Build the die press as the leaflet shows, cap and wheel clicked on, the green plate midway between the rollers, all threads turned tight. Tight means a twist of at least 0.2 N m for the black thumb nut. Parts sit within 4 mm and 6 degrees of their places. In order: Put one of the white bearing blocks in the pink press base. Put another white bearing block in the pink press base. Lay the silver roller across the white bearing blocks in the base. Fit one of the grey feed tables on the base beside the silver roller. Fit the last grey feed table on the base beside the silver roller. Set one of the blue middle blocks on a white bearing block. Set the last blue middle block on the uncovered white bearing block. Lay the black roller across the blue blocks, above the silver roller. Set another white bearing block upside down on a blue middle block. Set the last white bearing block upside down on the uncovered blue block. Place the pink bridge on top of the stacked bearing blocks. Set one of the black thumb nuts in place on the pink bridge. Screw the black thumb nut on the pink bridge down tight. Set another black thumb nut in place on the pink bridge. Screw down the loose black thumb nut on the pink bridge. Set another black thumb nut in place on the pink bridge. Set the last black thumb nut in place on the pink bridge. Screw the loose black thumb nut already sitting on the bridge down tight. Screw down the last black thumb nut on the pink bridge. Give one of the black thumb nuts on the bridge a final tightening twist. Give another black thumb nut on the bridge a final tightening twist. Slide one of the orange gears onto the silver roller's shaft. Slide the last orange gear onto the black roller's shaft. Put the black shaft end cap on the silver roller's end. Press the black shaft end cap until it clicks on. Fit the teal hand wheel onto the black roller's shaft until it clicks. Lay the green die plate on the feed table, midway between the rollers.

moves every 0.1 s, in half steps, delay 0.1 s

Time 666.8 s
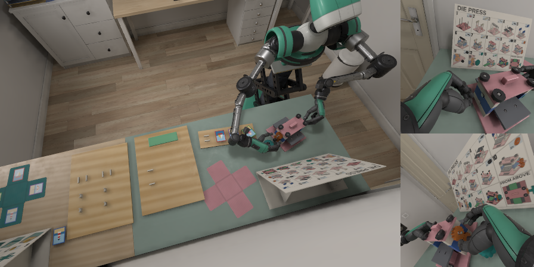C564 R592734351583520551552499415043t515517624i524576626m506574625r490540566l478539560e561720426 L641737379438572468453500588000t513461624i523451625m507450625r490459560l479460555e740701442

R495498496t500504500i500494500m500496500
Rt500504500i500494500m500496500
R498500501t500504500i500494500m500496500
Rt500504500i500494500m500496500
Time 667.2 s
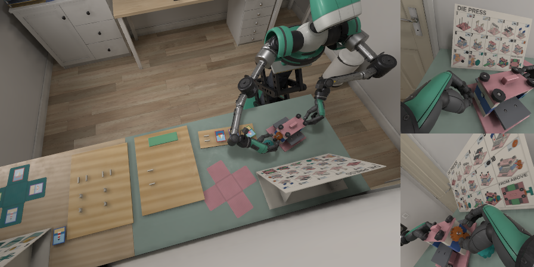C564 R591734350583520551552499415032t515522624i524568626m506569625r490540566l478539560e562719425 L641737379438572468453500588000t513461624i523451625m507450625r490459560l479460555e740701442

Rt500505500i500494500m500496500
Rt500505500i500494500m500496500
Rt500505500i500494500m500496500
Rt500505500i500494500m500495500
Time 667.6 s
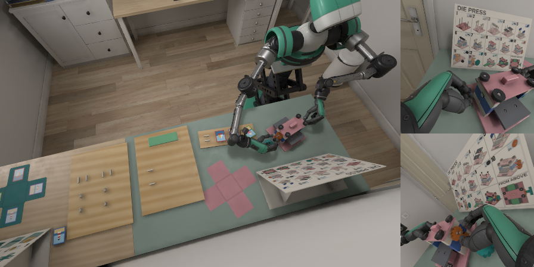C564 R591734351583520551552499415022t515526624i524562626m506565625r490540566l478539560e562719425 L641737379438572468453500588000t513461624i523451625m507450625r490459560l479460555e740701442

Rt500505500i500494500m500495500
Rt500505500i500493499m500495500
Rt500505500m500495500
Rt500505500m500495500
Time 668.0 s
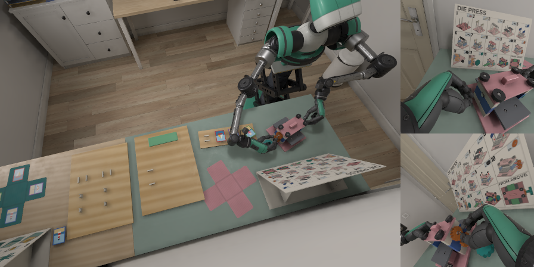C564 R591734351583520551552499415008t515533625i524554626m506558625r490540566l478539560e562719425 L641737379438572468453500588000t513461624i523451625m507450625r490459560l479460555e740701442

R499498498t500505500m500495500 L501498502
R494496495t500505500m500495500 L502492506500498500500
R488490491t500505500 L506484511500494500500
R484482492t500503499i499499500m500499499 L514480512502496496500t499501500i501496501m500496500r500500501l500500501e504480502
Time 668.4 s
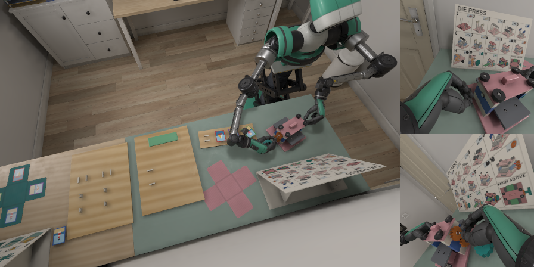C564 R590734350584520551552499415000t515539625i524551625m506552625r490540566l478539560e564718424 L641737379438572467453500588000t513461624i523451625m507450625r490459560l479460555e740701442

R488482497t500508497i499496499m500497498r500500499l501501498 L522478509502498493500t499510501i501487502m501488501r500500502l500501503e511474504
Rt501513495i498493498m499494497r500500497l501501497 L525476507504498492500t499515501i502480502m500484500l500501504e515476506
L518482504i500483500m500485500r500500502l500501504
Rt500503499i499498499m500499500r500500497l501500497 Lt501508500i499491499m499491500r500500502l500500502
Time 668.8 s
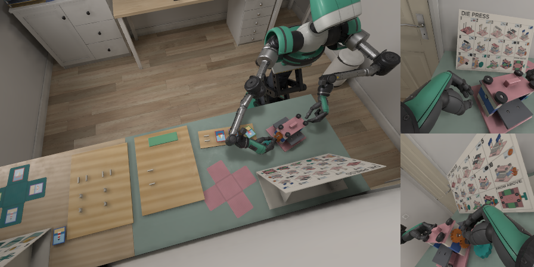C564 R588732349584520551552499415000t515542624i524550625m506550624r490540565l479539558e570711418 L645732381442574467451500587013t512469625i524440626m507440625r490459562l478461557e742696443

Rr500500497l500500498 Lt502503500r500500502
Rl500500498 Lr500500502
hold
R496490498500500503500t500496500i501505501m500506501r500501500 L509496498500502497500
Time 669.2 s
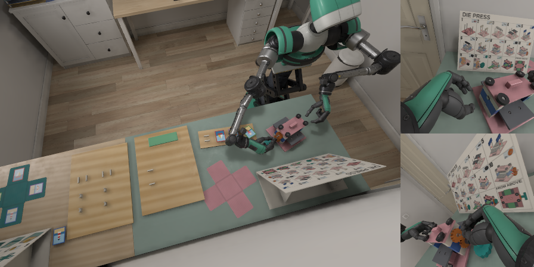C564 R588732349583520551553499415000t515541624i523550625m506550625r490540561l479540555e570711418 L646731381443575467450500587030t513476625i523431625m506431625r490459565l478461559e742696443

R490480497498502504500t500479502i502521503m501518502r500500502l500500502e481498511 L522492496502504493500t501499500r500501501
R492466499494504509500t500464501i502535501m502536501r500500504l500500503e448516531 L544484492505508486500
R494456505494504515500t500466500i501533500m500530500r500500504l500500503e433518547 L562478486509512481500t502499500
R501452514491506519500i498522498m499523499e424512559 L573474484511512477500
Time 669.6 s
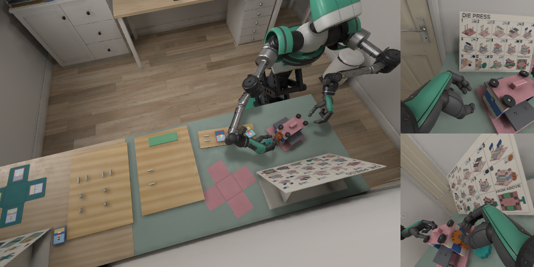C564 R587728348583524550552500414029t515524626i525569628m507568627r490540563l478540556e565712421 L651730380446579471453501588029t514476625i523431625m506431625r490460566l478461559e746693445

R518460524491508522500m498510499r500500502l500500502 L577474483511514474500
R529464533489508526500m499505499 L580474481511514474500
R538466541489508528500 L583472478513516473500
R545466547488508531500 L588472477513516470500
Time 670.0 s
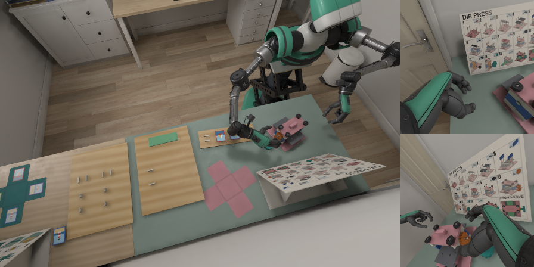C564 R589720353580541543547502412073t515503625i524590626m506591626r490540566l478540559e549712435 L668725377458589482463501593029t515475625i523431625m506431625r490460566l478461559e753687450

R548466549487510532500 L591472478511516472500e518472521
R548468549485510531500 L589474479511518472500
R548468549485508531500 L589472479513518470500
R548468549488508531500 L588474477513516470500
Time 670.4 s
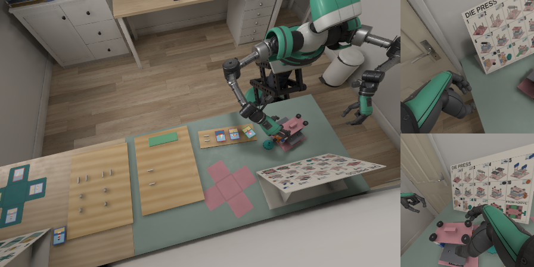C564 R599714362570563533539504408074t515502624i523591626m506591625r490540566l478540559e538704448 L688719372476597495475499597029t515475625i523431625m506431625r490460566l478461559e757682455

R548468549488508531500 L586474479511516472500
R547468547487508532500 L585474480511516472500
R547468547487508532500 L579476482511516474500e494478502
R547470547488508531500 L567480483511514477500e492484499
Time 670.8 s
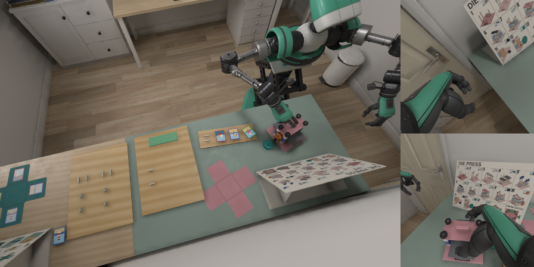C564 R608708372554581522533503405074t515502624i523591626m506591625r490540566l478540559e535698453 L707714368497600506486494599029t515475625i523431625m506431625r490460566l478461559e757679456

R545472544489508528500 L553484488509510481500e493492498
R539478536489506526500 L538490491505508486500e496494498
R530480527491504519500 L522492493501504492500
R521486522495504514500 L510496497
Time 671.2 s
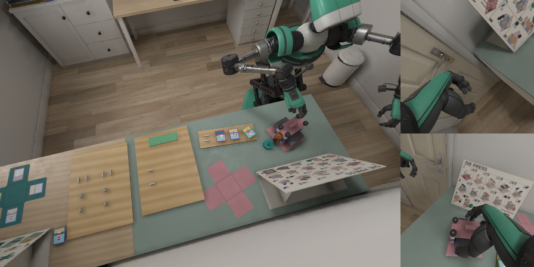C564 R616703380539592512526501404074t515502624i523591626m506591625r490540566l478540559e537699449 L719711366510599512493489599029t515475625i523431625m506431625r490460566l478461559e756677455

R512492513497502510500 L504498499500500497500
R506496508
R502498503
R500498500500500500500 L498500501
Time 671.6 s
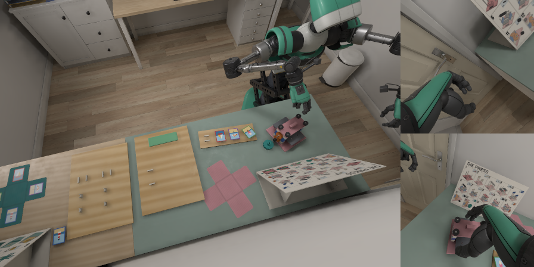C564 R620701384530595507524500403074t515502624i523591626m506591625r490540566l478540559e539700445 L721710365513598512493489599029t515475625i523431625m506431625r490460566l478461559e755676455

hold
R500500500
hold
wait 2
B500498499
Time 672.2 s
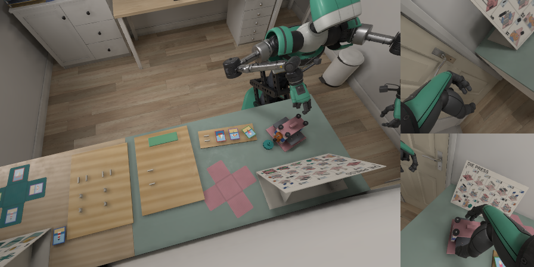C564 R620701383530595507524500403074t515502624i523591626m506591625r490540566l478540559e539700445 L721710365513598512493489599029t515475625i523431625m506431625r490460566l478461559e755676455

B499492496
B498482491
B497471485
B496461481
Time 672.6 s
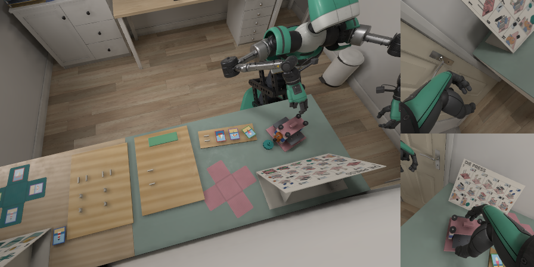C564 R614700384529595507522500402074t515502624i523591626m506591625r490540566l478540559e535700446 L715710363513598512495489599029t515475625i523431625m506431625r490460566l478461559e751676453

B495454477
B494450475
B494447473
B494446473
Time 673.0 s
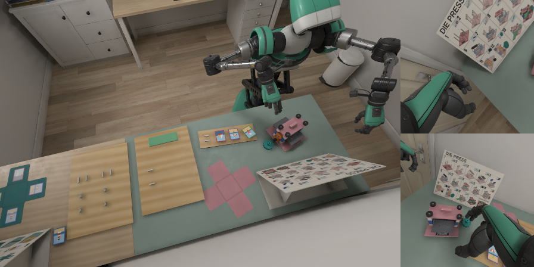C564 R583701384530595505515500401074t515502624i523591626m506591625r490540566l478540559e512700451 L682710357514598511502489599029t515475625i523431625m506431625r490460566l478461559e728676445

B494447473
B494450475
B495455477
B496463481
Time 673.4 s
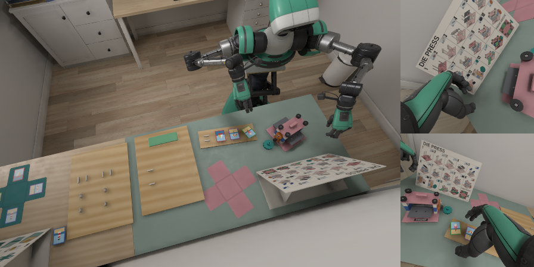C564 R554701387531595502508500400074t515502624i523591626m506591625r490540566l478540559e485700460 L651710353515598510509489599029t515475625i523431625m506431625r490460566l478461559e699676436

B497471485
B498481490
B499491495
hold
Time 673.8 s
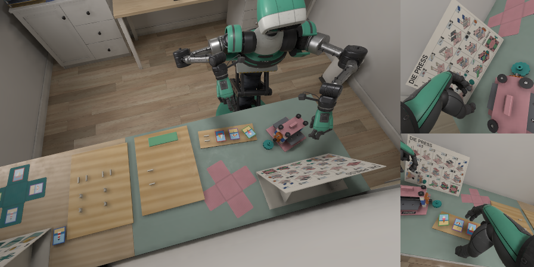C564 R534701390531595501503500400074t515502624i523591626m506591625r490540566l478540559e469700466 L629710351516598509514489598029t515475625i523431625m506431625r490460566l478461559e683676432

hold
hold
hold
hold
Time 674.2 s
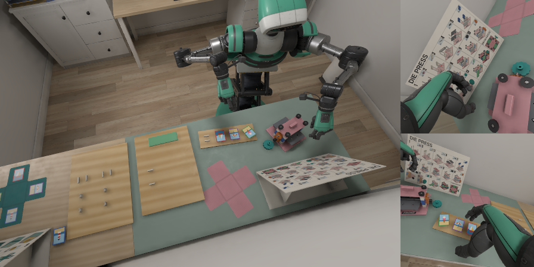C564 R535700390531595501503500400074t515502624i523591626m506591625r490540566l478540559e469700467 L631710351515598509514489598029t515475625i523431625m506431625r490460566l478461559e682676432

hold
hold
hold
hold
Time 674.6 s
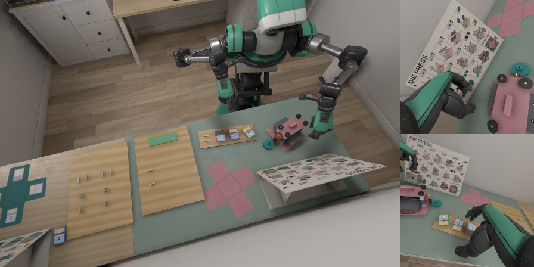C564 R535701390531595501503500400074t515502624i523591626m506591625r490540566l478540559e469700467 L630710351515598509514489598029t515475625i523431625m506431625r490460566l478461559e682676432

L484500499
L464500499
L439498498
L417498499
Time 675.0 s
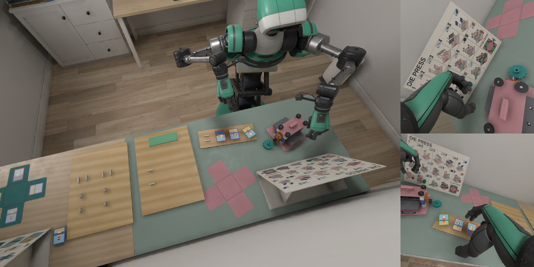C564 R535701390531595501503500400074t515502624i523591626m506591625r490540566l478540559e469700467 L625710351516598509514489598029t515475625i523431625m506431625r490460566l478461559e680676431

L402500498
L399504498e422492478
L406520497e428500484
L419538498498498501500e439512485
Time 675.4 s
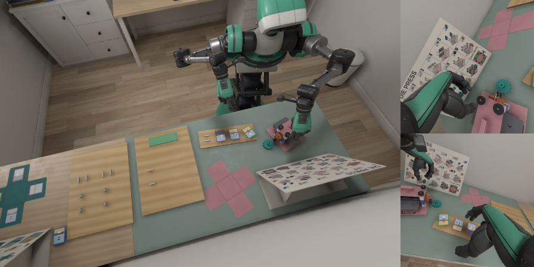C564 R535701390531595501503500400074t515502624i523591626m506591625r490540566l478540559e469700467 L604711350516598509514489598029t515475625i523431625m506431625r490460566l478461559e665675426

L436562498e456524488
L452578498e469530488
L463576500
L472566499
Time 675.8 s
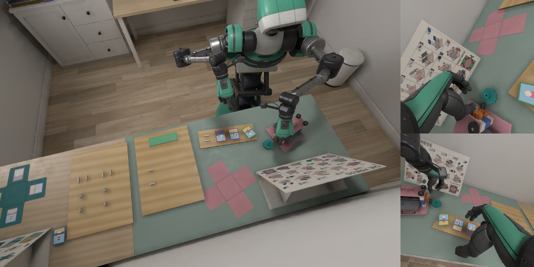C564 R535701390531595501503500400074t515502624i523591626m506591625r490540566l478540559e469700467 L591725350515598509513489598029t515475625i523431625m506431625r490460566l478461559e654679423

L480542500
L488524501
L496510501
hold
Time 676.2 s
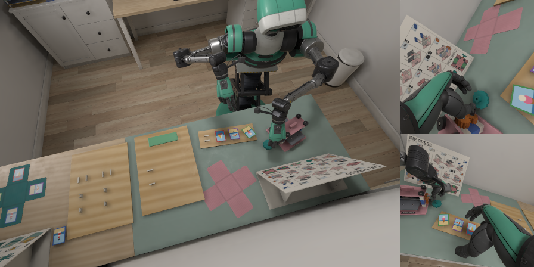C564 R535701390531595501503500400074t515502624i523591626m506591625r490540566l478540559e469700467 L588733350515598509513489599029t515475625i523431625m506431625r490460566l478461559e651684422

hold
hold
hold
L501512502
L504528502
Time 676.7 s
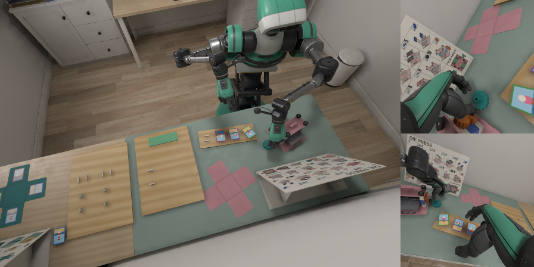C564 R535701390531595501503500400074t515502624i523591626m506591625r490540566l478540559e469700467 L588734350515598509513489599029t515475625i523431625m506431625r490460566l478461559e651684422

L507544502
L508548504
L505538504e507510500
L502522503t500496500i500503500m500503500
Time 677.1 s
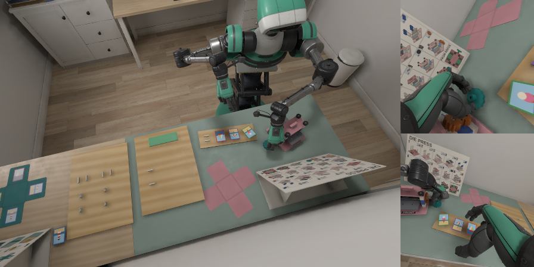C564 R535701390531595501503500400074t515502624i523591626m506591625r490540566l478540559e469700467 L589743350515598509513489599029t515475625i523431625m506431625r490460566l478461559e653688421

L500510503t500494500i500505500m500505500
L501506502t500494500i500505500m500505500
Lt500495500i500505500m500505500
Lt500495500i500505500m500505500
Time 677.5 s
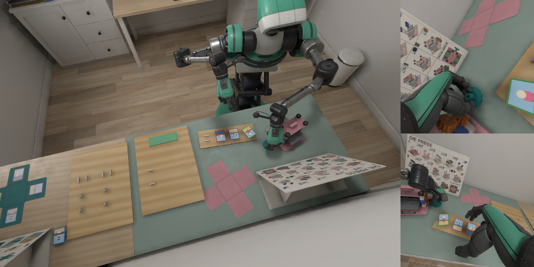C564 R535701390531595501503500400074t515502624i523591626m506591625r490540566l478540559e469700467 L589745350515598509513489599019t515470625i523436626m506436625r490460566l478461559e653689421

Lt500495500i500505500m500505500
Lt500495500i500506500m500505500
Lt499500500i500504500m500500499
L500500500t500491497i499503499m500504498r500500499
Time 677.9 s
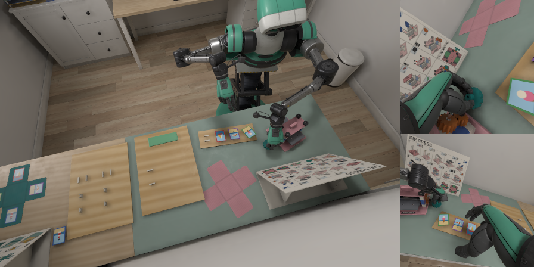C564 R535701390531595501503500400074t515502624i523591626m506591625r490540566l478540559e469700467 L589745350515598509513489599012t515467625i524441626m506440626r490460566l478461559e653689421

Lt501483494i499506497m500507496r500500497l501500498
Lt502480493i499507497m500509497
Lm499509496r500500497l501499497
Li498508497m499510496r500500497
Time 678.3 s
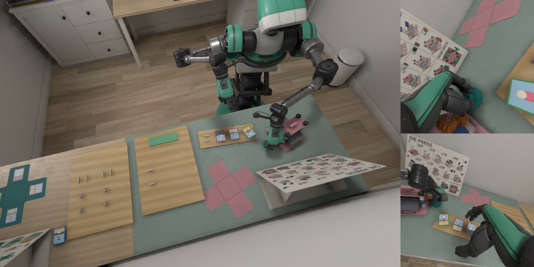C564 R535701390531595501503500400074t515502624i523591626m506591625r490540566l478540559e469700467 L589745350515598509513489599009t515465624i524442625m507440625r490460563l479461557e653689421

R502500499 Lt502482494r500500497l501500498
R507498492501500494500 L497498500t502481493i498509497r500500497l500500498
R511498482502500489500 L495494496r500500497l500500498
R521498467503500480500 L488486494t502480493l500500498
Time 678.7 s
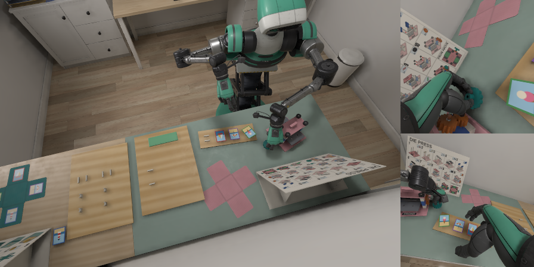C564 R536700389533594501503500400074t515502624i523591626m506591625r490540566l478540559e469700466 L589745350515598509513489599009t515465624i524442625m506440625r490460560l479460555e653689421

R529498456504500472500 L483476490m500511496r500499498l500499498
R536498448505500466500 L482460489m500511495r500499498l500499498
R538496444505500464500 L482446489501500502500
R540496443505500464500 L488438487500500507500
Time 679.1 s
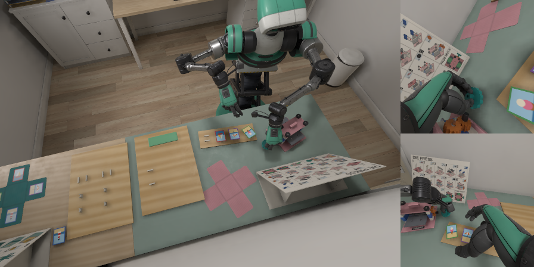C564 R542700381549587504504503400074t515502624i523591626m506591625r490540566l478540559e472704459 L586740348515598509513489599009t515465624i524442625m507440626r490459558l479459552e648688421

R540498443504500465500 L495436486499500516500t503480493r499499499l500499499
R540498443503502463500 L508444487499498526500
R540498443504502462500 L518454487499496533500e548492502
R542498442505502464500 L522458486499496536500r500498499e558500504
